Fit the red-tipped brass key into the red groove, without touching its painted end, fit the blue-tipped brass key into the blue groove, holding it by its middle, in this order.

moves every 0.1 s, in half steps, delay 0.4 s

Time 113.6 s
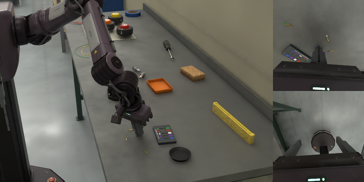C527 R389624463500600500403500474110e322542517 L500669498517596524419500559001e456567542

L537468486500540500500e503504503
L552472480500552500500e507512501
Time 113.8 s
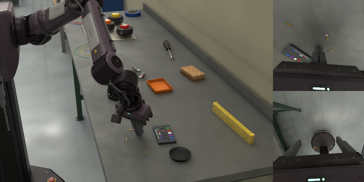C527 R389624463500600500403500474110e322542517 L500668498517596524420500559001e457567543

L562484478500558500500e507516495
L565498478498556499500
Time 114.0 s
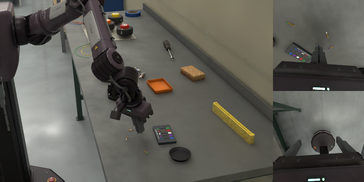C527 R389624463500600500403500474110e322542517 L502664497520596522426500567002e458566545

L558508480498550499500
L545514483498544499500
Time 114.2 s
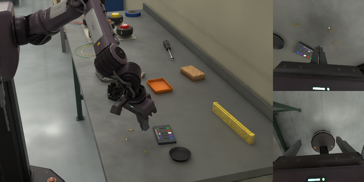C527 R389624463500600500403500474110e322542517 L508661495523596518440500580003e458567545

L530516488500534497500
L515514497500522497500
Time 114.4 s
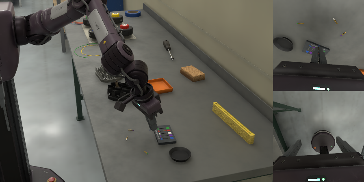C527 R389624463500600500403500474110e322542517 L514661493525596514454499589001e459568545

L503506500
hold
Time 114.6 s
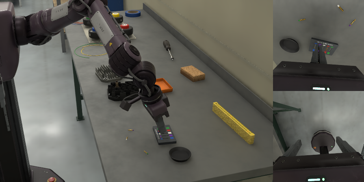C527 R389624463500600500403500474110e322542517 L521663490528596507475500597001e459570544

hold
L499502502
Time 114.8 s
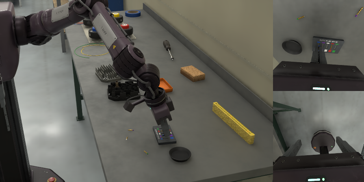C527 R389624463500600500403500474110e322542517 L523665489529596506482500598001e460571544

L499506502
L499506502
